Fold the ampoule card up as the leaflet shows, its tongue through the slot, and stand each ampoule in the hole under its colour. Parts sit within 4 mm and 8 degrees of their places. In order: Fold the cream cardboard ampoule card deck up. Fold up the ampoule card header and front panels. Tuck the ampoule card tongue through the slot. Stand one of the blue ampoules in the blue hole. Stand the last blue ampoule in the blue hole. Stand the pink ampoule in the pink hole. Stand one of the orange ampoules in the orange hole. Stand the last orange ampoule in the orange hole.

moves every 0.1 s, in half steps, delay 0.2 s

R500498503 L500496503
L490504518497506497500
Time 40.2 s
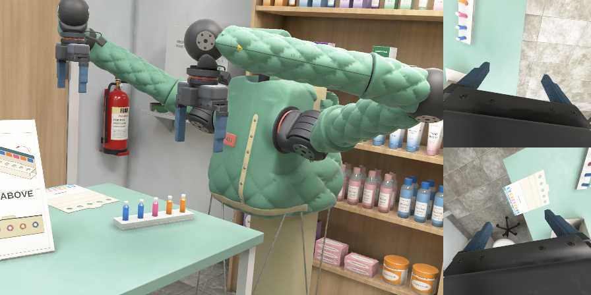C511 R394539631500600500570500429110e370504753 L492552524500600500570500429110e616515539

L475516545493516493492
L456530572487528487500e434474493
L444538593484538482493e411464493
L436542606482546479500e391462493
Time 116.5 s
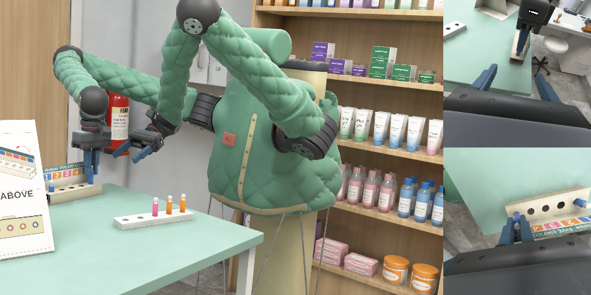C511 R411600629500600499440500420014e362523743 L430591653446546429420501561080e485478607

R503510500
R503510500
R503510500
R503508500
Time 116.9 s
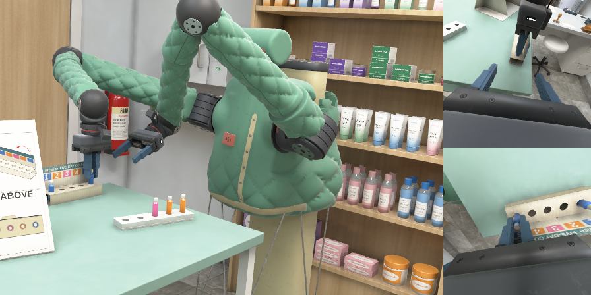C511 R411603629500600499440500420014e362524743 L430591653446545429420501561080e485478607

R503508500
R503506500501502501510
R503502500501502501508
R503498500500500500500
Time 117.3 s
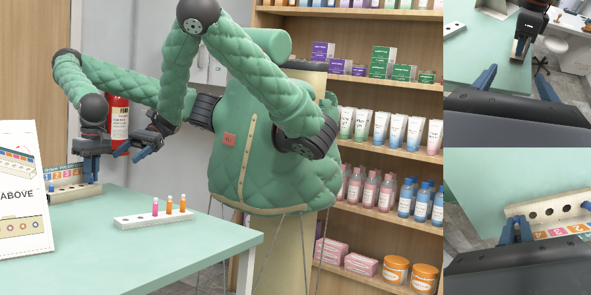C511 R411606629500600499440500420014e362526743 L430591653446546429420501561080e485478607

hold
hold
hold
hold
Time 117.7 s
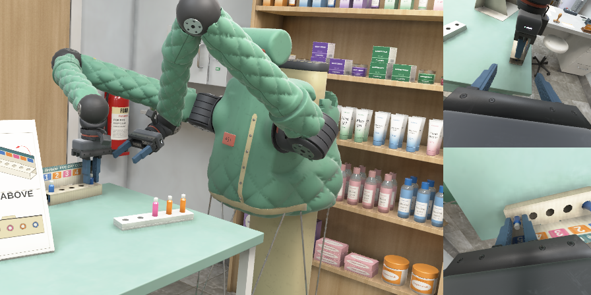C511 R411606629500600500440500420022e362526742 L430591653446546429420501561080e485478607

hold
R503474500e503490500
R503450500e506480503
R508426494e508472500
R518422484e510472487
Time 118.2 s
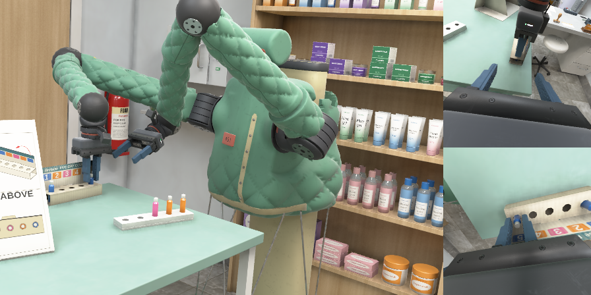C511 R411604629500600500440500420022e362525742 L429591653446546429420501561080e485478607

R542434460e513468453
R568452435500500500503e517470412
R588474418501500501500e523474384
R598488411e528480373
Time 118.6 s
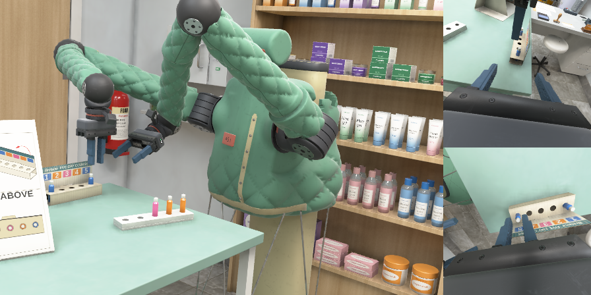C511 R416590624500600500440500420022e365517739 L430591653446545429420501560080e486478607

R602496410e534488370
R602498407e540492370
R602504407e545498370
R600510408e549504374
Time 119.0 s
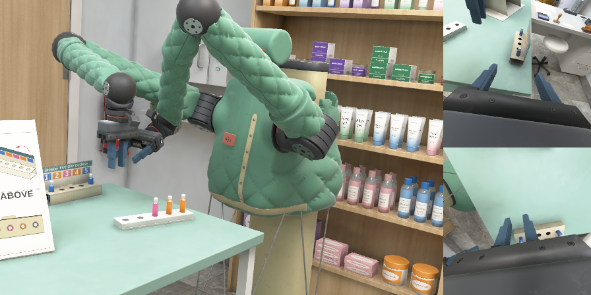C511 R436588605500600501439500420025e371511714 L430591653446546429420501560080e485478607

R600518408500500500503e554510376
R595526414e555518383
R575532431e544524408
R552534453
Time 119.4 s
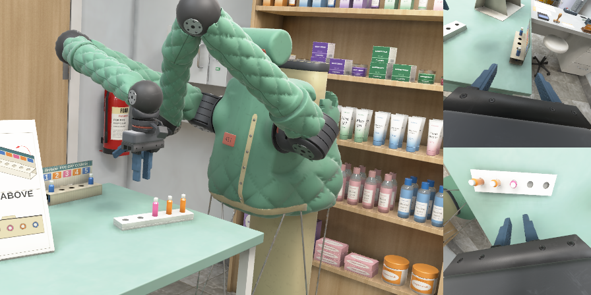C511 R453590589500600501439500420025e382509688 L430591653446546429420501560080e485478607

R524522479
hold
hold
hold
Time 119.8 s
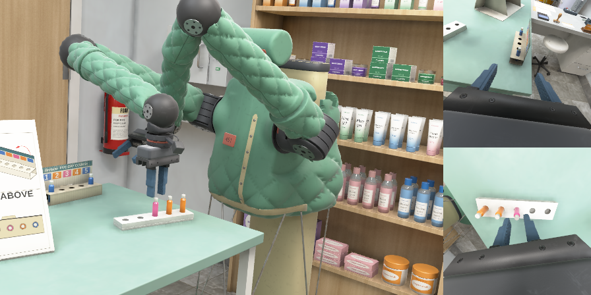C511 R465597578500600501439501421028e389512674 L430591653446546429420501561080e485478607

hold
hold
hold
hold
hold
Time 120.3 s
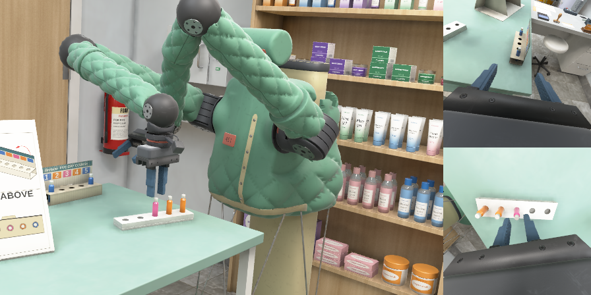C511 R465597578500600500439500420028e389512674 L430591653446546429420501560080e485478607

R504514501
R504530501
R504538501
R503532500
R503520500
R503510500
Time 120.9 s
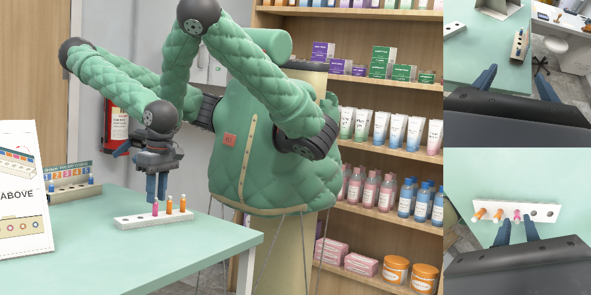C511 R465602578500600500439500420028e389515673 L430591653446546429420501561080e485478607

hold
hold
R503496500500500500482
hold
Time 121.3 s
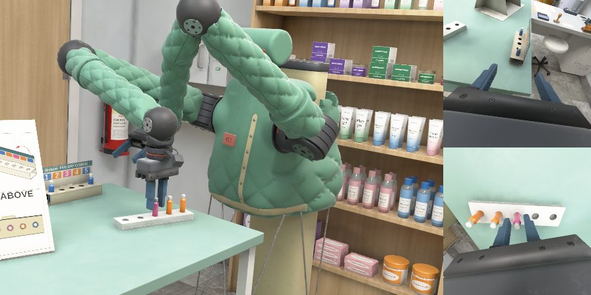C511 R465605578500600500439500420028e389517672 L430591653446545429420501561080e485478607

hold
hold
hold
hold
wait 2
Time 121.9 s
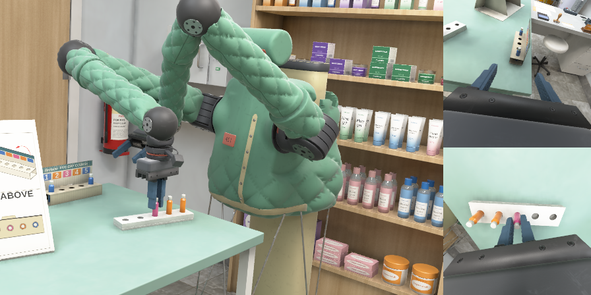C511 R465605578500600500439500420014e389517672 L430591653446546429420501561080e485478607

R503498500500500500496
R503498500500500500505
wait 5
R503474500
R501450501
R490428507e497470523
R473428518
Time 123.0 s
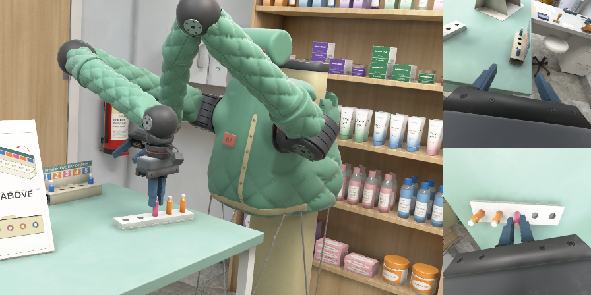C511 R465602578500600500439500420014e389516672 L430591653446546429420501561080e485478607

R441440537
R411462552
R390480565e439510603
R385490569e444514605
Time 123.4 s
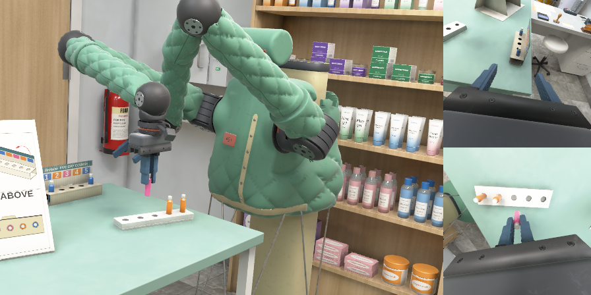C511 R456590584500600500440500420014e386510681 L430591653446545429420501561080e485478607

R384494571e446520608
R385498569e451528606
R384502571e456530606
R385508569e462532603
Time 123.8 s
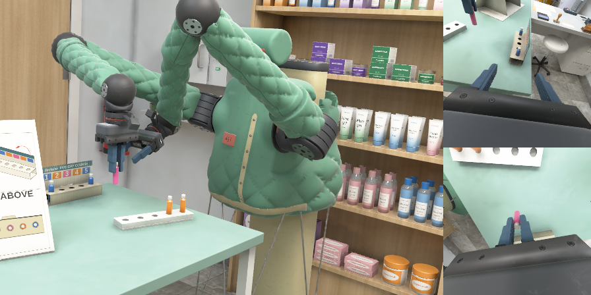C511 R432588598500600500440500420014e374511703 L430591653446545429420501561080e485478607

R390518565e466536599
R402528558e473540581
R432536542
R463534523
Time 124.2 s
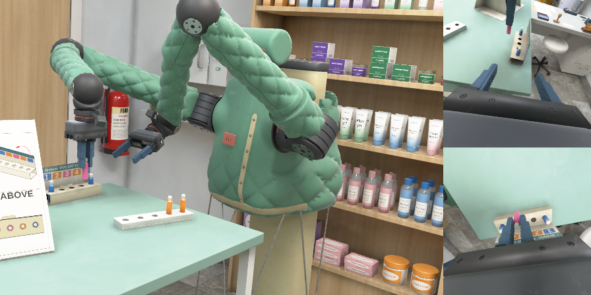C511 R408591612500600500440500420014e366517726 L430591653446545429420501561080e485478607

R489524508
hold
R503498500
hold
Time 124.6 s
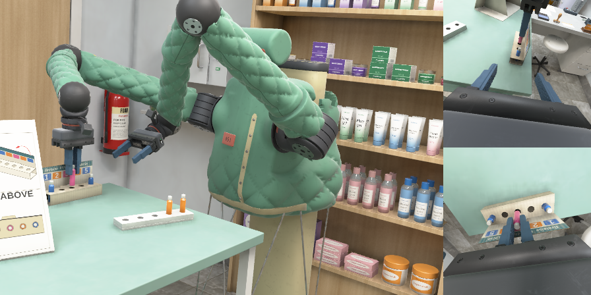C511 R400597616500600501439501420014e363522734 L430591653446546429420501560080e485478607

hold
hold
hold
hold
hold
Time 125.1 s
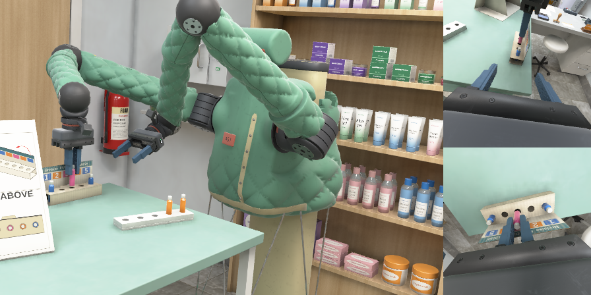C511 R400597616500600500439500420014e363522734 L430591653446545429420501561080e485478607

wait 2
R503500497
R503504497
R501506499
R503508500
R503508500
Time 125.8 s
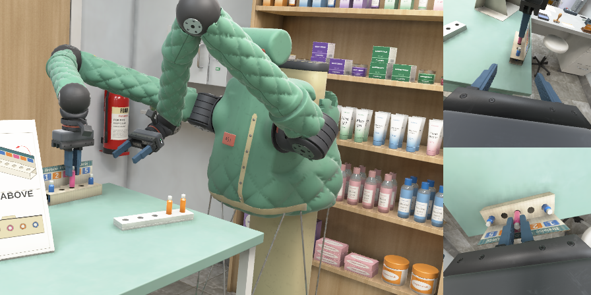C511 R401598616500600501440500420014e363522734 L430591653446546429420501561080e485478607

R503508500
R503508500
R503510500
R503510500
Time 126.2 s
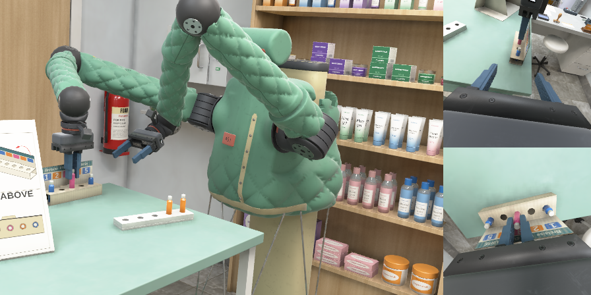C511 R400601616500600501440500420014e363523734 L430591653446546429420501561080e485478607

R503510500
R503508500
R503508500
R503508500
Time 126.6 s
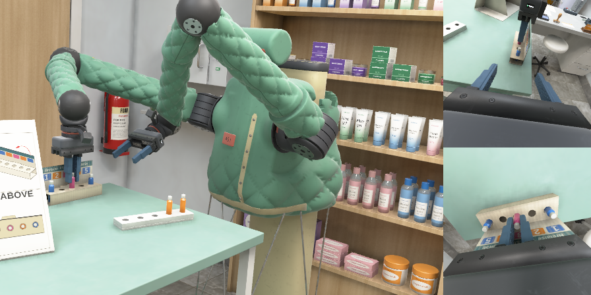C511 R400603616500600500440500420014e363525733 L430591653446546429420501561080e485478607

R501510501
R501508501499500501510e500504494
R503502500499500501508e500502494
hold
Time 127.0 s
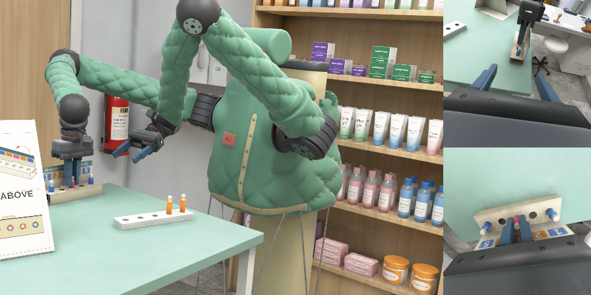C511 R400606616500600500439500420014e362526733 L430591653446546429420501561080e485478607

hold
hold
hold
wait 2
R503474500
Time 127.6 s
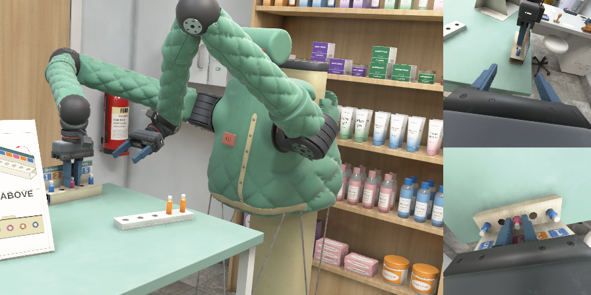C511 R400606616500600500440500420022e362525733 L430591653446546429420501561080e485478607

R503448500
R511424497
R527422490e511470486
R561432473e518464456
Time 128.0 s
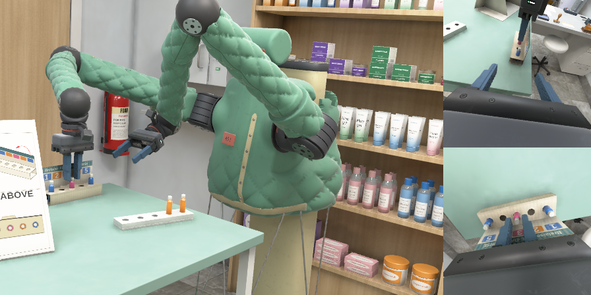C511 R400601616499600500440499420022e363523734 L430591653446546429420501561080e485478607

R595456459501500499503e521470428
R620476448e525474407
R629490445500500500500
R632498445
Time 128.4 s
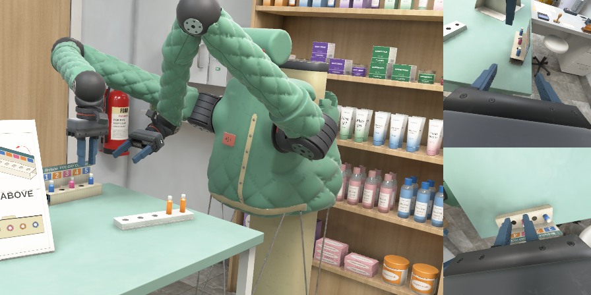C511 R415588610500600500440500420025e367516726 L430591653446545429420501560080e486478607

R634500445e541490385
R633504443e547490385
R633510443500500500503e551492387
R630518446
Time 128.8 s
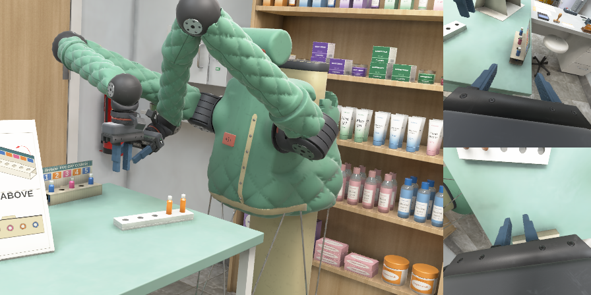C511 R441588598500600500439500420025e374510705 L430591653446546429420501561080e485478607

R626526448
R598532459
R568536472
R534524486
